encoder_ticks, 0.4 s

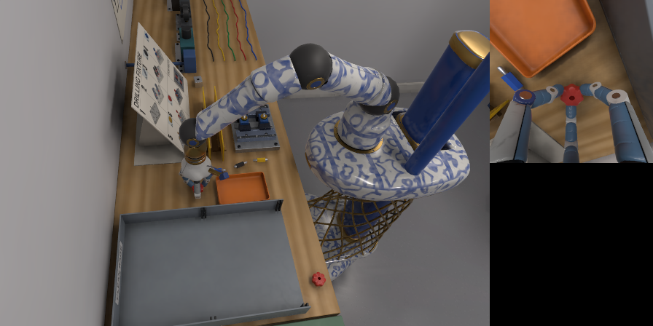R joints -20 53 -19 85 21 46 -33, 588 66 19, -1 0 -100, 90 44 -1, 29, tips 0 -22 146, 20 12 146, -20 11 146. Torso joints 591. Base. Camera 607 651 910, -16 -59 -79, -98 17 7
1823,2648,1830,3019,2292,2571,1668,29,0,-22,146,20,12,146,-20,11,146,591,0,0,2048

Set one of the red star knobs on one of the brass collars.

1823,2636,1829,3024,2287,2578,1664,14,0,-3,136,-4,-3,131,5,-2,131,591,0,0,2048
